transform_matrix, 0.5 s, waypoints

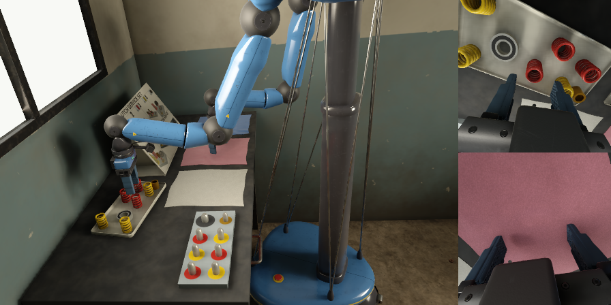R 389 10 831, 0 0 -100, 0 -100 0, 94. L 479 464 892, 0 0 -100, 45 -89 0, 54. Base. Camera -333 1205 1545, 43 -77 -48, -89 -44 -9
right matrix: 1.000 0.000 0.000 0.389 0.000 -1.000 0.000 0.010 0.000 0.000 -1.000 0.831; gripper: 0.094
left matrix: 0.891 0.453 0.000 0.479 0.453 -0.891 0.002 0.464 0.001 -0.002 -1.000 0.892; gripper: 0.054
base: 0.000 0.000 0.000

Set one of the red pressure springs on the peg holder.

right matrix: 1.000 0.000 0.000 0.390 0.000 -1.000 0.000 0.010 0.000 0.000 -1.000 0.830
left matrix: 0.891 0.453 -0.001 0.478 0.453 -0.891 0.002 0.465 0.000 -0.002 -1.000 0.827
